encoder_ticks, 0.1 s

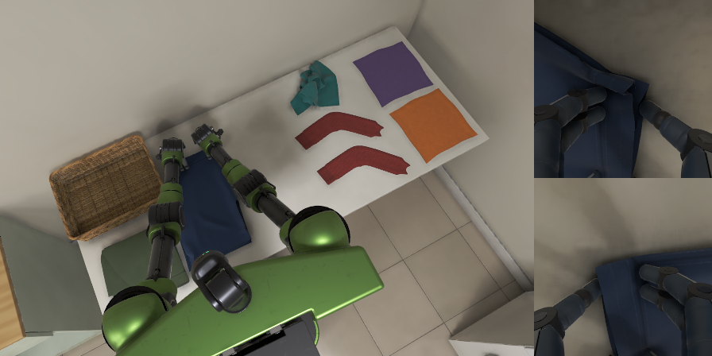R joints -13 46 31 -11 -44 -162, 736 -76 20, -10 0 -99, -99 -1 10, 35, tips 0 -27 146, 12 25 147, -12 25 147. L joints -16 50 23 -14 -41 -157, 737 53 19, -10 0 -99, 99 0 -10, 34, tips 0 26 145, 12 -25 147, -12 -26 147. Torso joints 652. Base. Camera -54 -60 1560, 34 -12 -93, -41 -91 -3
1895,2574,2402,1928,1545,209,35,0,-27,146,12,25,147,-12,25,147,1871,2622,2309,1892,1580,267,34,0,26,145,12,-25,147,-12,-26,147,652,0,0,2048

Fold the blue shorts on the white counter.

1895,2568,2407,1931,1538,206,26,0,-22,146,12,20,147,-12,20,147,1870,2607,2329,1899,1567,261,25,0,21,145,12,-20,147,-12,-21,147,651,0,0,2048
